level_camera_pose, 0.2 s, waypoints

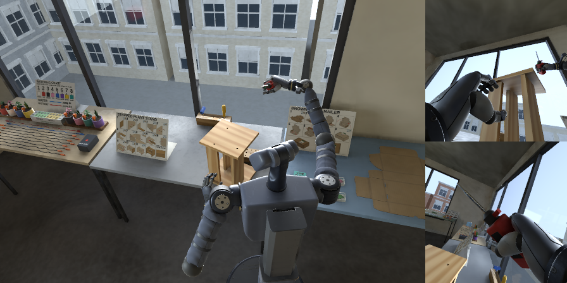R 218 864 1350, -81 59 6, -52 -76 39, 0, tips 24 33 125, 21 47 113, 6 33 95, -8 32 95, -26 44 104. L -66 1222 1023, 49 -8 87, 42 89 -16, 56, tips 15 -12 124, 21 -83 126, 4 -83 125, -13 -83 121, -27 -85 109. Base. Camera 2225, -5 67 74, 100 8 0
R554716588419559506448424539000t500500500i500500500m500500500r500500500l500500500 L484806506549492587542589484056t500500500i500500500m500500500r500500500l500500500 B500500500

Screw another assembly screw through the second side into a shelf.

R555720592425564515441425529000t496520495i499486492m501493483r502493490l509492494 L485806506549490586530595494056
